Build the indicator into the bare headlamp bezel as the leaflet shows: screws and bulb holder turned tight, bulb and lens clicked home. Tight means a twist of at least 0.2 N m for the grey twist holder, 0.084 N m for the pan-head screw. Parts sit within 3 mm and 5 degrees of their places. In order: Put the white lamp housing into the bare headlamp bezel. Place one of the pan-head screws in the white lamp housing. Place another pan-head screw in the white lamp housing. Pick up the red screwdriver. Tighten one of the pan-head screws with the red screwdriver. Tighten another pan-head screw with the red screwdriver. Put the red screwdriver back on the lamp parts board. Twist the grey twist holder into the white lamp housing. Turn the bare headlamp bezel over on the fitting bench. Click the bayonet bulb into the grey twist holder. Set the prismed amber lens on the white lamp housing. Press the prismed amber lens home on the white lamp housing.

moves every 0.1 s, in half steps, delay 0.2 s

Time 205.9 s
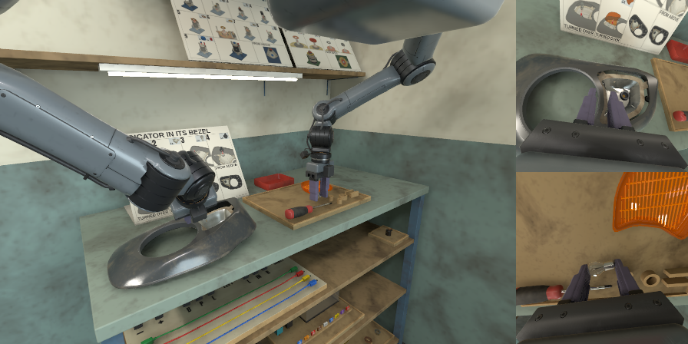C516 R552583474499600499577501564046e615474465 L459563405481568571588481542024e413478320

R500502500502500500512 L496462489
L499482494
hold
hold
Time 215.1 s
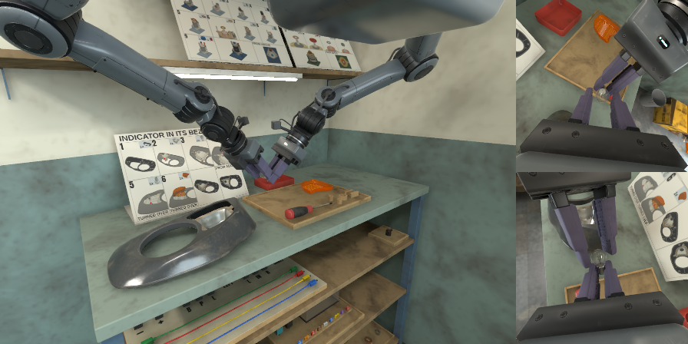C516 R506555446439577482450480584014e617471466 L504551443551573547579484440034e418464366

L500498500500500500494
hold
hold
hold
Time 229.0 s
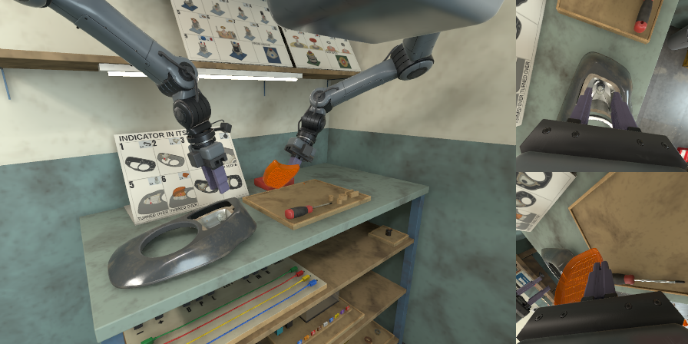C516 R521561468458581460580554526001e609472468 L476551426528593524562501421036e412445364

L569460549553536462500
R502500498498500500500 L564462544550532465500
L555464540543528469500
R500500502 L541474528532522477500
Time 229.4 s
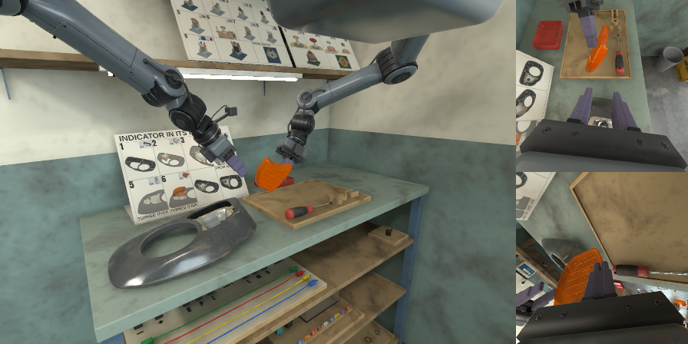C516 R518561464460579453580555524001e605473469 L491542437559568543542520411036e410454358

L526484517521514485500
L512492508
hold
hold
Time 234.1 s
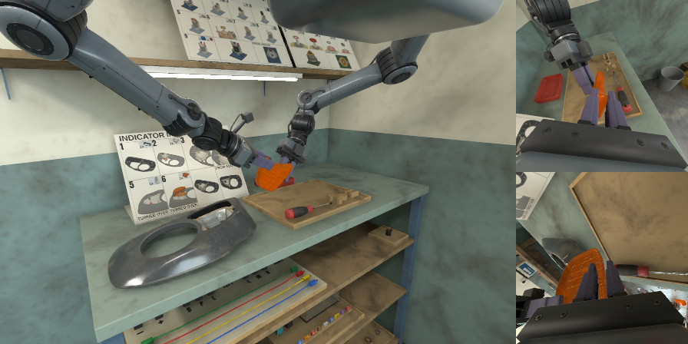C516 R518561465460578452580555524018e605473469 L509543448574548546533534412017e419464367

R496488542
R495486544 L498500498499498496500
R497490533 L495498495498494490500
R498494519 L487498486494484479500
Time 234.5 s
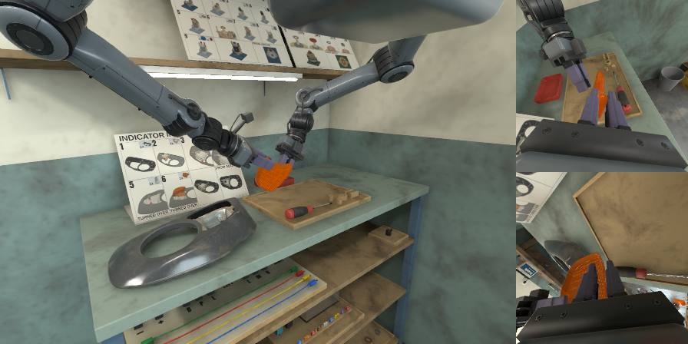C516 R517559472460579452580555524018e601471471 L509543448574548546533534412017e419465366

L479496480490474463500
R500498498502496502526 L474496473488468451500
R501498496507492505500 L469496470489464445500
R501496494517480511500 L465496469488460441500
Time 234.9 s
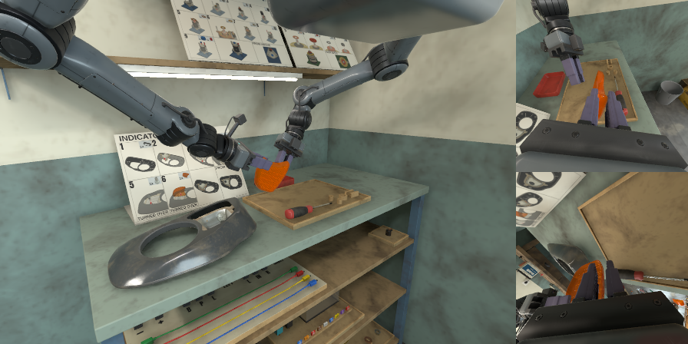C516 R517558475460579452580555524018e600470471 L505542445576535555551520416017e417473354

R501494487526468519500 L463496469488460441500
R501490484532458526500 L463496469486460442500
R502488481537452529500 L461498469486460442500
R500486482539448531500 L461500467488460441500
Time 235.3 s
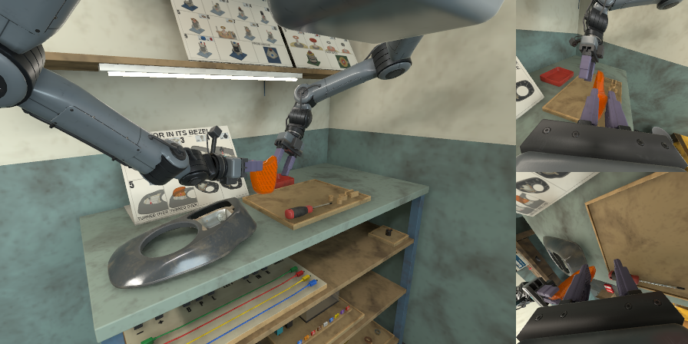C516 R517556473460581457567558547044e605468471 L497542438566510574575484435017e420486334

R502488479541448530500 L459502468488460441500
R502488479539448531500 L459500468486460442500
R500486480539448531500 L459502468486458442500e539534443
R498484480539448531500 L456504466486458442500
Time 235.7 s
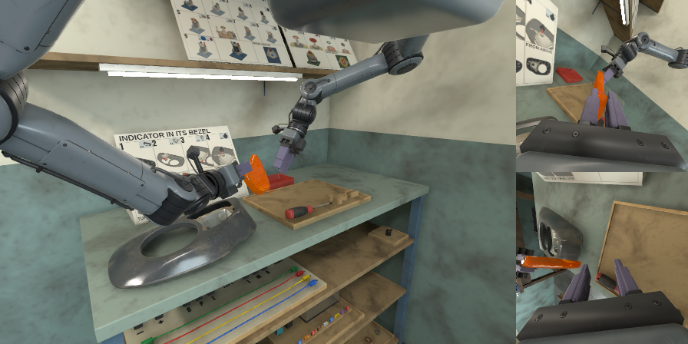C516 R517553468456583466522547585044e613465470 L487541430538493592572440465017e428496318

R500486480539448531500 L456504466488460441500
R500486480539452529500e527482494 L458506466486460442500
R500488480536454527500 L458506464486460442500
R499488486529462523500 L458508464486460442500
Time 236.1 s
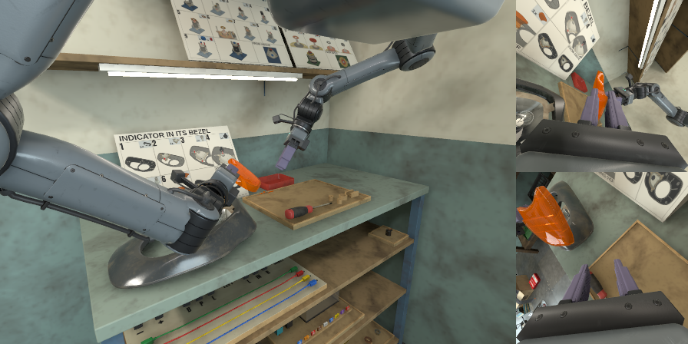C516 R517551464449581471483523596044e619462469 L479543423509493599549414489017e436501307

R500492490517476515500 L460510463486460442500
R499496494510488508500 L460510463486460442500
L459510461486460442500
L464514463487462446500
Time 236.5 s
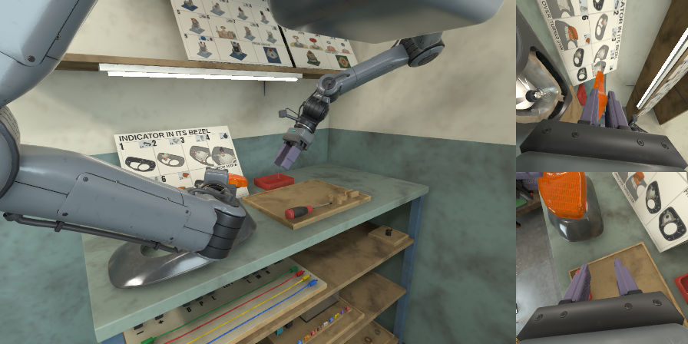C516 R517548461444579474458501591044e622460468 L469545414479506597507401508017e443503298

R500500500500500500500 L471516467488466453500e513502483
L483526477491476465500
L494542491496486480500
L504550499498494492500
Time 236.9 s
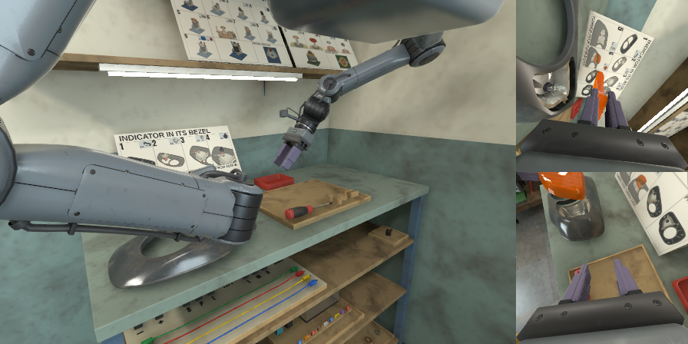C516 R517548461444579474457500591044e622460468 L462549406459529587464408513017e446503293

L509544502
L506528501
L502512500
hold
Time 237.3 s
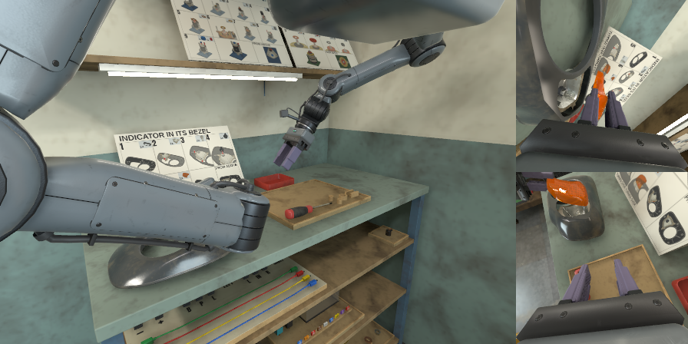C516 R517548461444579474458500591044e622460468 L463557406458531585460409513017e450506295

hold
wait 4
L500504502
L502510502
L502514502
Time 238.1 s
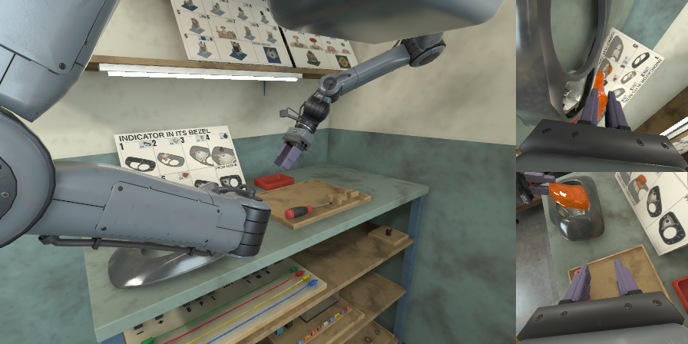C516 R517548461444579474458500591044e622460468 L463558406458531585460409513017e451506295

L504516501502498502500
L503516504
L505516503
L502512502
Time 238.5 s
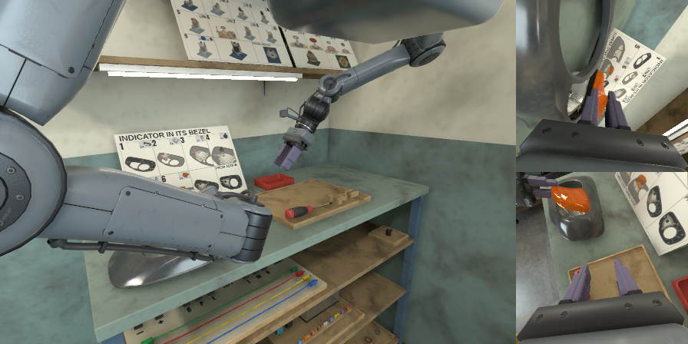C516 R517548461444579474458500591044e622460468 L464562406457530585461409512017e453508296

L502510500
L500508500
L500506500
L500504500
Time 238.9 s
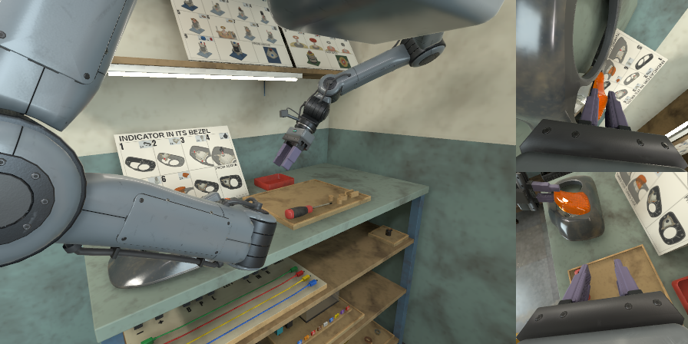C516 R517548461444579474458500591044e622460468 L464564407457530585461409512017e454509297

hold
hold
hold
L500498502500500500515
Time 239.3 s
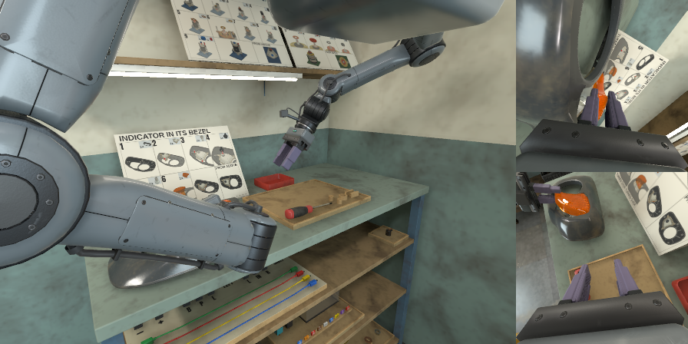C516 R517548461444579474458500591044e622460468 L464565407457530585461409512017e454509297

L500496502
hold
hold
L498500500495504497500
L498502502488508492500
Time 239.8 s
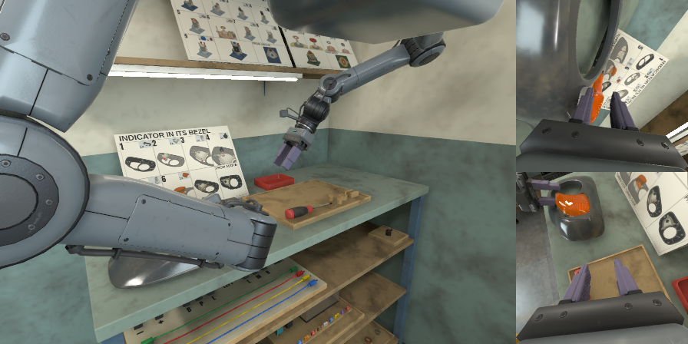C516 R517548461444579474458500591044e622460468 L464564407457530585461409512032e454509297

L496502503480512490500
L501502504475514487500
L501502504472516485500
L501502504473516487500e444466504
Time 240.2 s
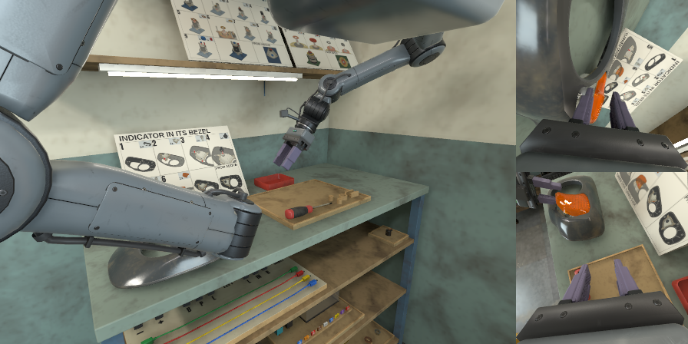C516 R517548461444579474458500591044e622460468 L464565408467544583455415527032e446504295

L502500500480512490500
R498500498 L504500497489508494500
R490502492502498498500 L507500492493504497500
R477504480503496493500 L506500491
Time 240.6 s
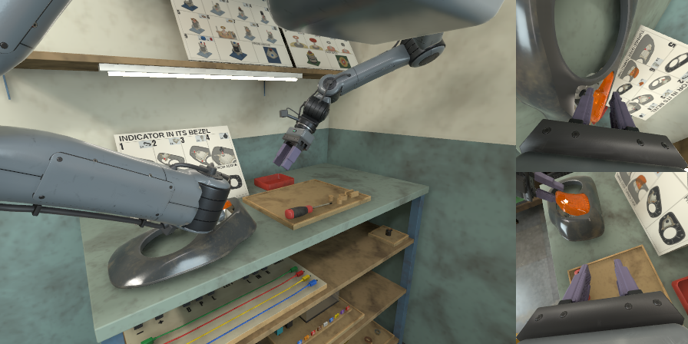C516 R517548461444579474458500591044e622460468 L464565408478558578453424544032e438499296

R457506462506494489500 L506500489
R440510449507490484500 L507500486
R431514441508490482500 L507500486
R428514439510490481500 L507498486
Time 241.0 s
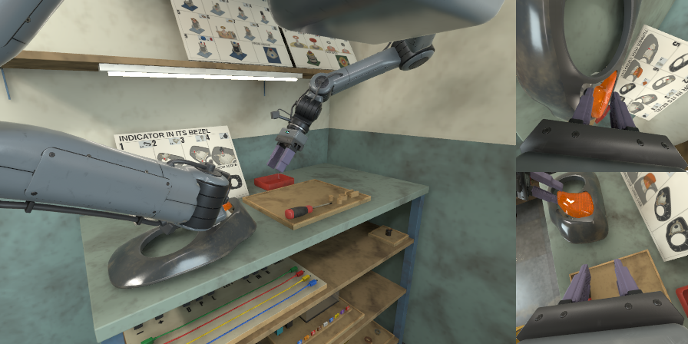C516 R508550453452584474453500588044e611464471 L466565405478560577453424545032e438498294

R430512439510490480500 L507496486
R430512439510490480500 L507490482
R428512439510490481500e364506494 L508476472
R428512439510488481500 L506464460500500502494
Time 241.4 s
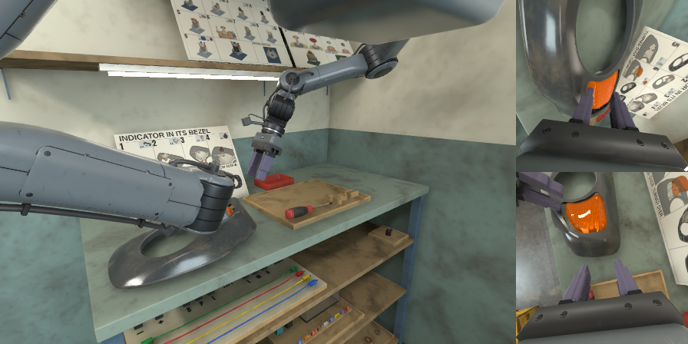C516 R493553440467592478446501584044e585469473 L468564402478559577453424545032e438497292

R428512439510488480500 L493464457494506509500
R430510437510490480500 L474474463486512519500
R431510441510490481500 L444494477478520531494
R436512446509490484500 L425512491470528541500
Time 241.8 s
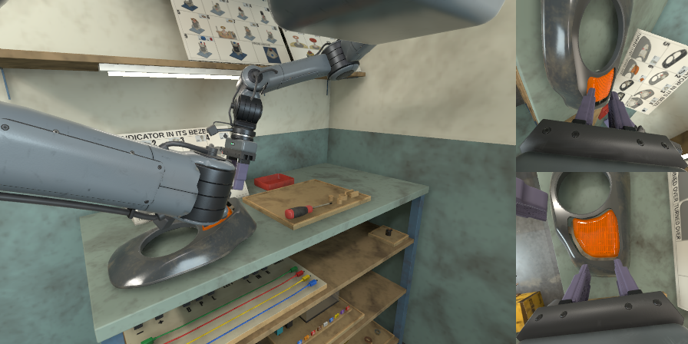C516 R477556426482597483440503580044e555469466 L466557393477562575460424551026e435491287

R455524460507494486500 L413520496465530548494
R477534478505496493500 L411522496465532550500
R497536495 L411522496465532550495
R504530501502500500500 L407520497464532550500e472474520
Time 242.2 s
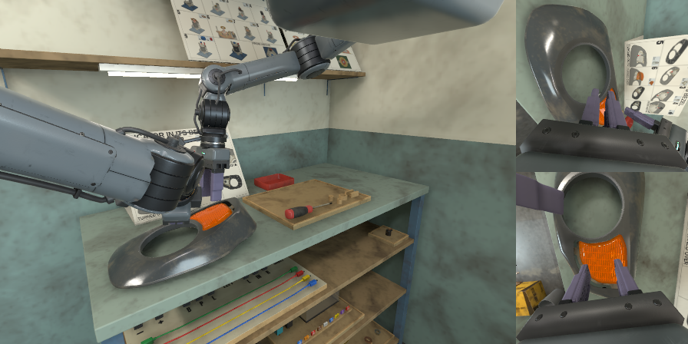C516 R467561417493599488436505576044e536469454 L448561391470570564500432574015e426483288

R502518502 L409518496463532549500e474478522
R500506500500500500500 L409516496465530548500
L422518496468526543500
L438520499475522536500
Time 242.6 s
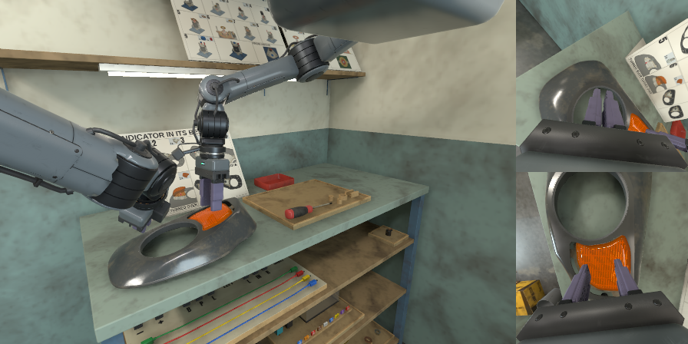C516 R467565417493599488436505576044e536471452 L428565390457573553540463584009e421479292

L464530501484514524503
L486542501492508512503
L502542502496502503503
L505532503500500500503
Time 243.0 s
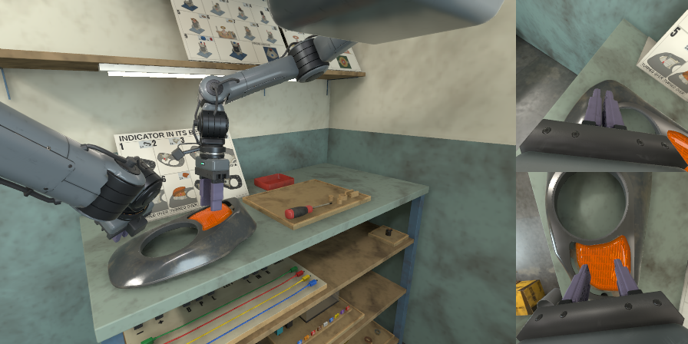C516 R467565417493599488436505576044e536471453 L419572390449571549555483581009e421482296

L505524503500500500503
L504518501500500500496
L504512499
L502510500
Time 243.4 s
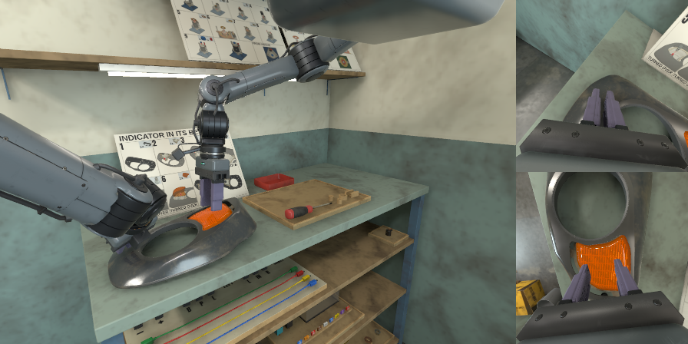C516 R468565417493599488436505577044e536471453 L419577391449571549556484582007e423486298

hold
hold
hold
L504504499500500498504
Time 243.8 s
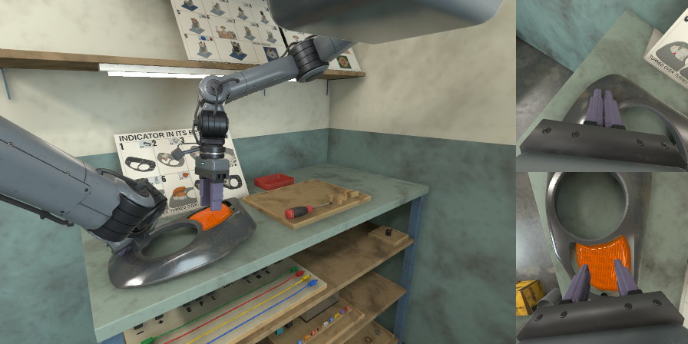C516 R467565417493599488436505576044e536471453 L419578391449570549555483582007e424486298

L504504499498500498504
L504504499498500500504
hold
L506504499500502498497
hold
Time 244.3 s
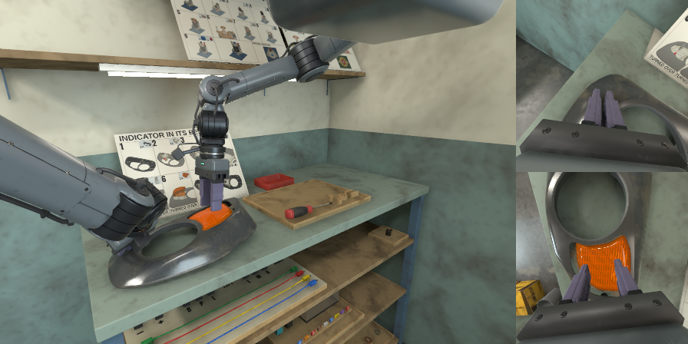C516 R467565417493599488436505577044e536471453 L419578391448570549555484582010e424486299

hold
hold
hold
hold
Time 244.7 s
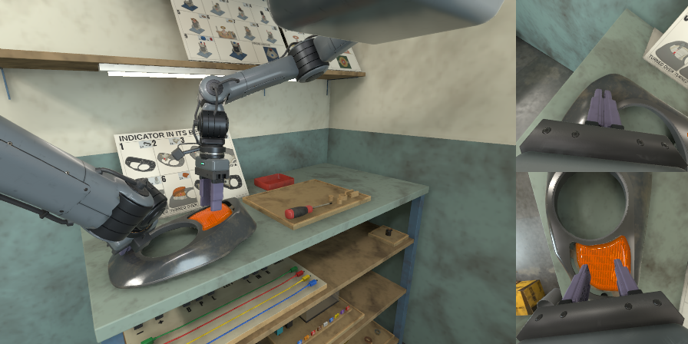C516 R467565417493599488436505577044e536471453 L419578391449571549556483581005e424486298

L504506499
L504508499
L504508499
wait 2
R498510502500498500500
R495516507500496500500
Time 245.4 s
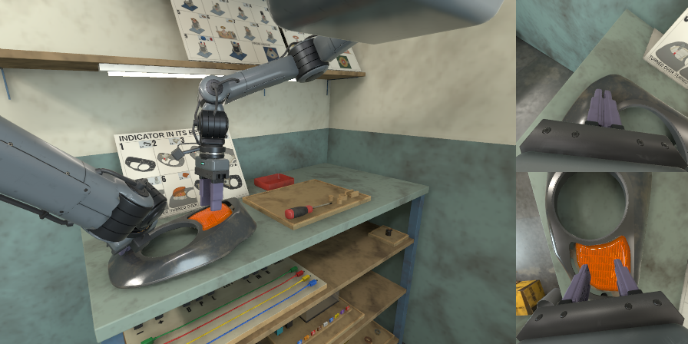C516 R467565417493599488436505577044e536471453 L419578391449570550556483581004e424486298

R497516507
R500512502
R502510500
R504510499
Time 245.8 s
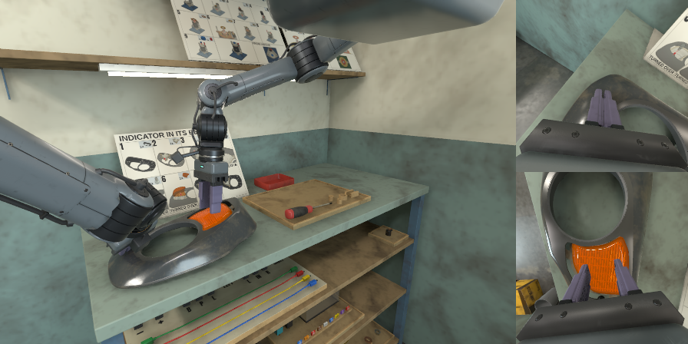C516 R466568419493599488434505575044e535472451 L419578391449570550556483581004e424486298

R506506499
R508502498
R507502496500498500500
R509502496
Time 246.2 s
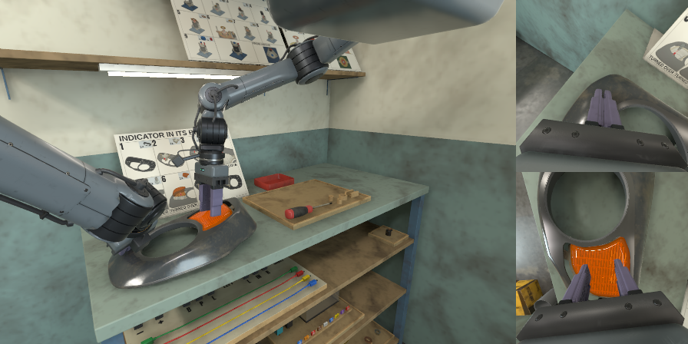C516 R467569418493599488434505575044e535473451 L419578391449570549556483581004e424486298

R509502496
R510502498
R508502498
R506502499
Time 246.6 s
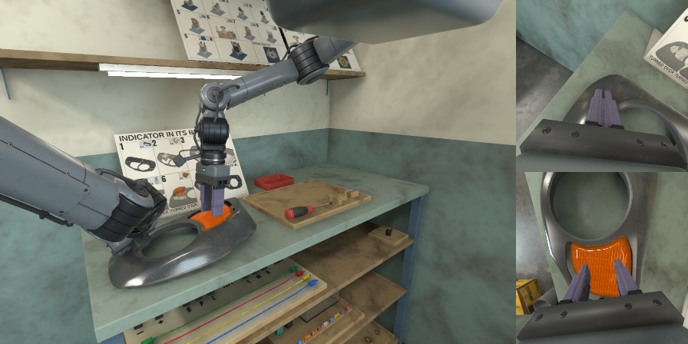C516 R468569417493599488434505575044e536473452 L419578391449570550556483581004e424486298

hold
hold
R504502499
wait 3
R504502497
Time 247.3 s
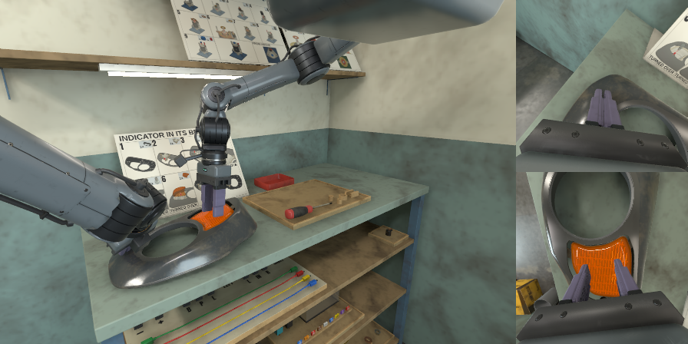C516 R468569417493599488434504575044e536473452 L419578391449570549556483581004e424486298

R504502497500498498500
R504502497
hold
hold
R504504497
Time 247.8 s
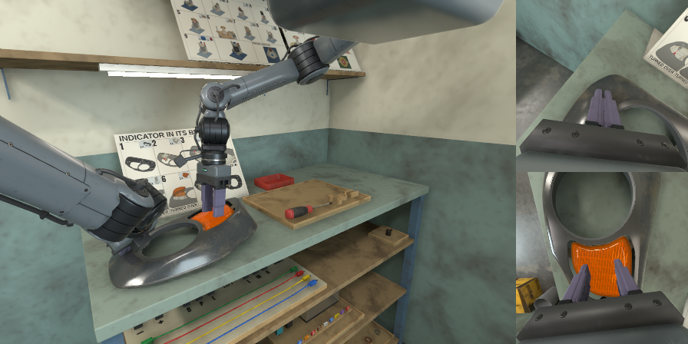C516 R469569417494599488433505574044e536473452 L419578391449570550556483581004e424486298

R504506499
R504510499
R504514499
R504516499
R506518499
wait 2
R504512499
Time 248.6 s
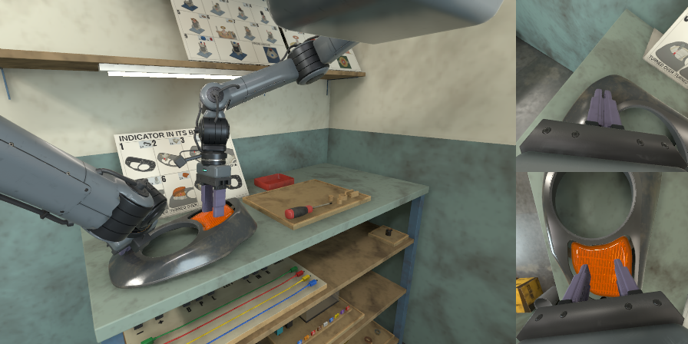C516 R469569417494599488433505574044e536473451 L419578391449570550556483581004e424486298

R504506497
R502504498
R499504496
R495504495
R490504492498500502500
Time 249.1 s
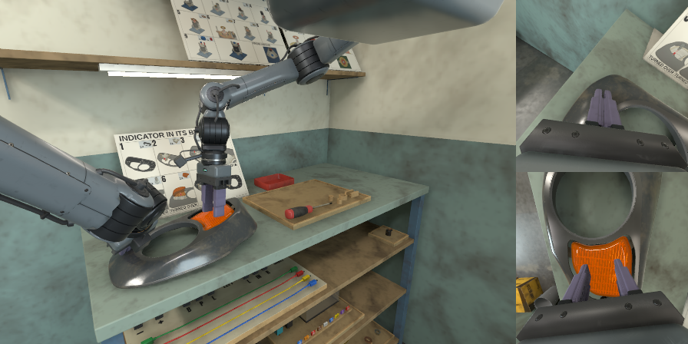C516 R469569417495599488433505574044e535473451 L419578391449570550556483581004e424486298

R490506492 L505508497
R492506493
hold
hold
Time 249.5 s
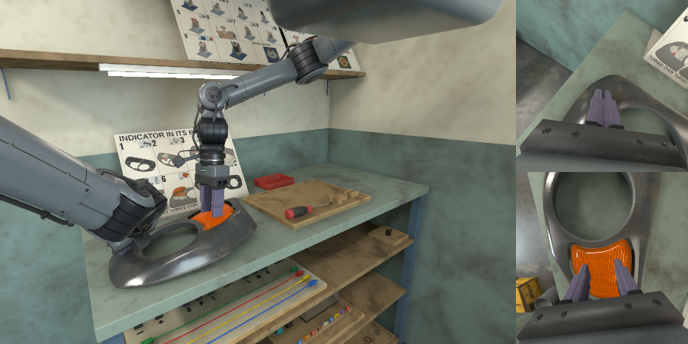C516 R467569416494599488433505574044e534473450 L419578391449570550556483581004e424486298

hold
hold
hold
R502488498 L505492497
R501472496500500502540 L507476496498502500540
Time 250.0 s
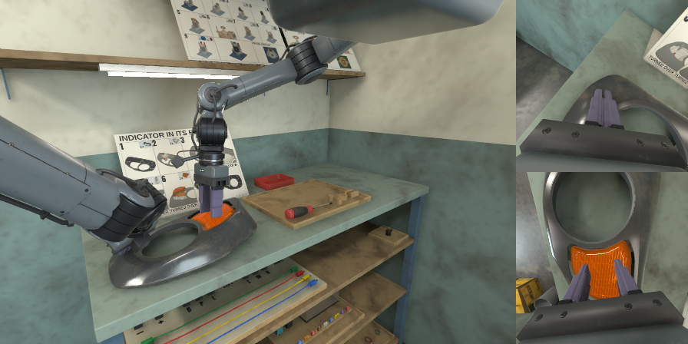C516 R467569416494599488433505574044e534473450 L419578391449570550556483581004e424486298

R504456497499508506540 L501456494500506502540
R507448496499518513540 L499444484501514504540
R519454494498534521540 L500440461500532508540
R529460490498548531531 L502438442499550513540
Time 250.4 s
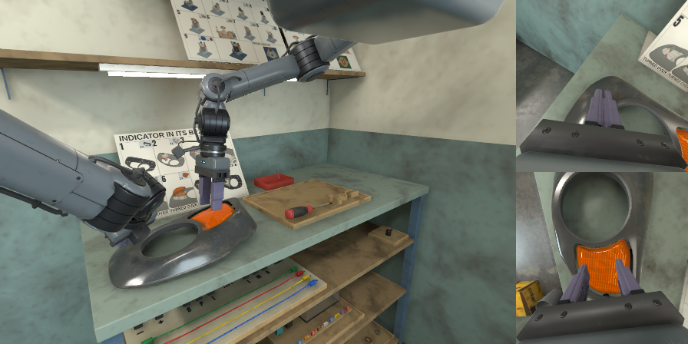C516 R468560415488599488438502578063e539471456 L420570389451570552560484578005e421480294

R534462489500556537500 L502436430499558515540
R534458489498558539500 L503436428499562515540
R537456490498558539500 L502438432501560514540
R537456492498558539500 L503446438500552512538
